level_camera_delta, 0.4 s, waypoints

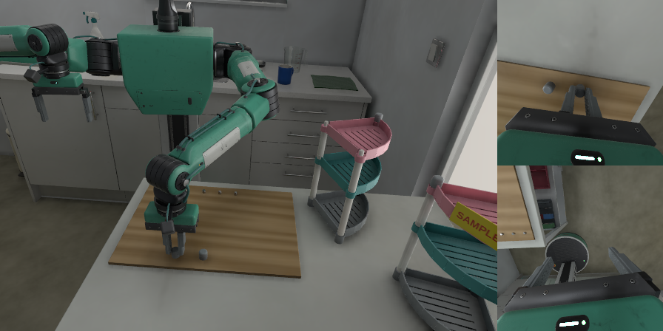R -495 397 882, 0 100 0, -100 0 -9, 110. L -144 587 577, 0 100 -1, -100 0 5, 19. Base. Camera 631, 3 52 86, 100 -5 0

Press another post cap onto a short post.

R500500500 L589387518501481500481 B500500500
